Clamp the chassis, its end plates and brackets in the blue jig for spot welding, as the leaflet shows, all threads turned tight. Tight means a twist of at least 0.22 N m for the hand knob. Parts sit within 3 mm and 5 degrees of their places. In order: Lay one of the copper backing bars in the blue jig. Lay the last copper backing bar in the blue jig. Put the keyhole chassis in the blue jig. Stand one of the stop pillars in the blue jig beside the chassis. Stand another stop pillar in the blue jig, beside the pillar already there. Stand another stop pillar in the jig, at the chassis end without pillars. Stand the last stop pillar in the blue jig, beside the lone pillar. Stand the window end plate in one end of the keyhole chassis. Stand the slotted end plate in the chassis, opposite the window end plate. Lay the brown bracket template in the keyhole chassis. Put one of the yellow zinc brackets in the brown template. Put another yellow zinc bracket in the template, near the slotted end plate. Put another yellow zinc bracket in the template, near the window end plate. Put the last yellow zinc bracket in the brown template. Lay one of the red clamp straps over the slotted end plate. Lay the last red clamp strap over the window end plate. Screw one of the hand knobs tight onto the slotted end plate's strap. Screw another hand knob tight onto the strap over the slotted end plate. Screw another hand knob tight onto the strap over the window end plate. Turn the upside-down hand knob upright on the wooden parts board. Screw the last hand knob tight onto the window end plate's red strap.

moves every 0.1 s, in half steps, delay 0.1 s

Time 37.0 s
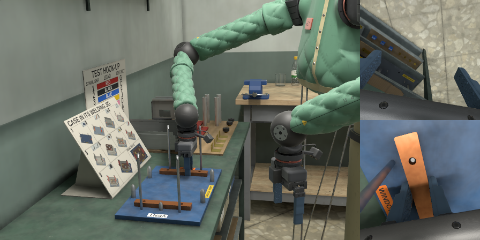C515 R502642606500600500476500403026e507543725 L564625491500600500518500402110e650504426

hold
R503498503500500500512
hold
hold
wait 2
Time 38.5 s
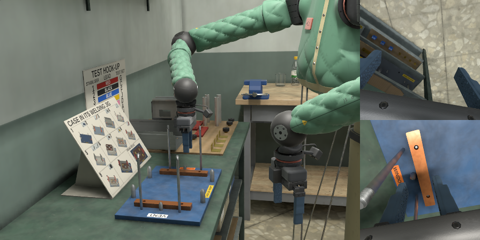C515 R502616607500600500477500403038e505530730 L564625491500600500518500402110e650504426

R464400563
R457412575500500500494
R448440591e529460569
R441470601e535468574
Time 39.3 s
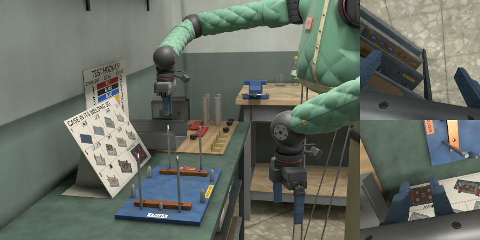C515 R483594640500600500477500403029e517513760 L564625491500600500518500402110e650504426

R439534604
R438534602500502500496
R439534604e528502532
R439534606e525498528
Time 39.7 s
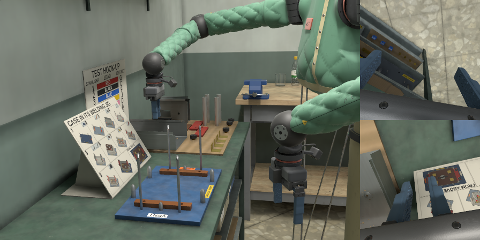C515 R470602662501600500476500403025e527514771 L564625491500600500518500402110e650504426

R438532604501500503500
R443536597501500503497
R451540583
R465544561
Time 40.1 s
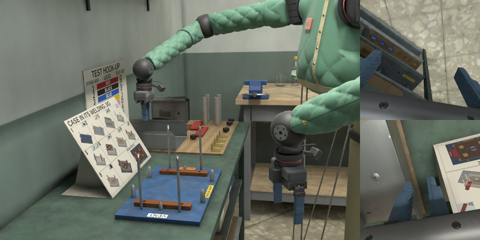C515 R458609683500600500476500403022e533514778 L564625491500600500518500402110e650504426

R483544534
R494538513e487516484
R502522501e489508486
R502504501
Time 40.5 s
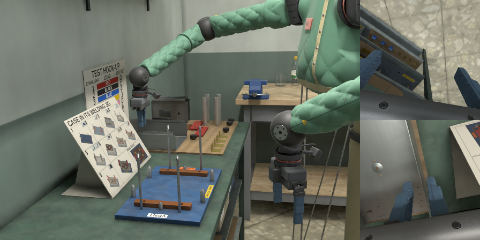C515 R453619692500600500476500403022e534517778 L564625491500600500518500402110e650504426

hold
hold
hold
hold
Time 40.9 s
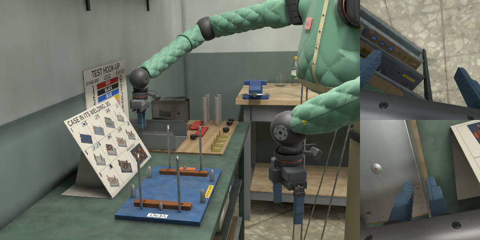C515 R453619692500600500476500403022e534517778 L564625491500600500518500402110e650504426

R500510500
R500522500
R502528501
R502528501
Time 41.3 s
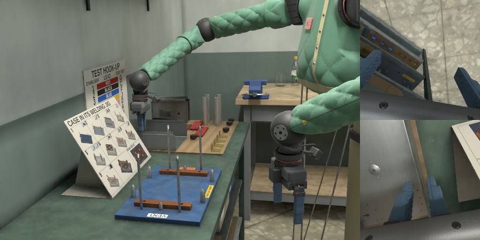C515 R452623692500600500476500403022e534518777 L564625491500600500518500402110e650504426

R502538501
R502550501
R502554501e483524475
R504556502e484524476
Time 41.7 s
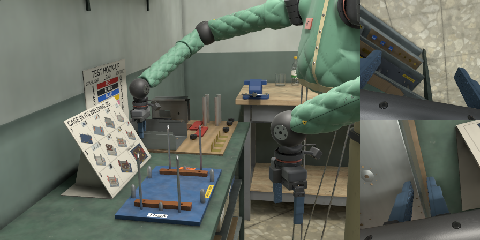C515 R452630692500600500476500403022e532522775 L564625491500600500518500402110e650504426

R501546503e484524476
R504536502
R502518501
hold
